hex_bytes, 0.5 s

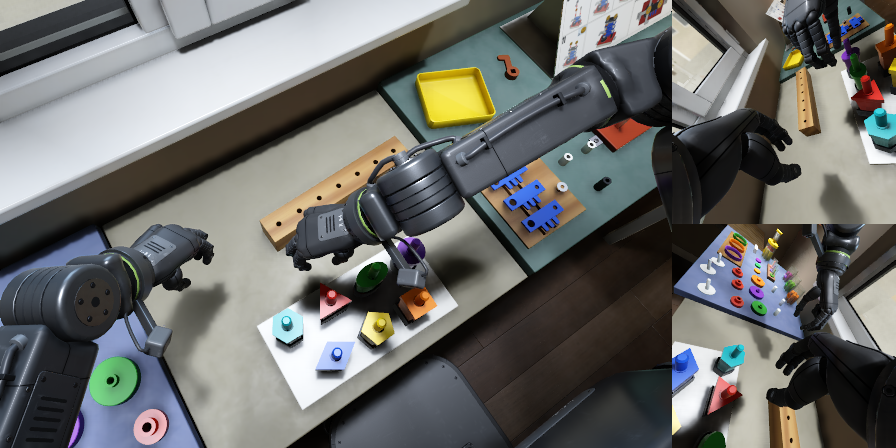R 6 546 166, 0 100 0, -100 0 -5, 27, tips 13 19 105, 20 59 106, 5 58 105, -8 33 56, -18 33 50. L -168 555 153, 0 100 0, -46 0 -89, 26, tips 13 -20 105, 20 -59 106, 6 -59 105, -9 -34 55, -19 -34 49. Base. Camera 1535, 4 93 37, 100 -5 0

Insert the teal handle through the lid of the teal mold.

done
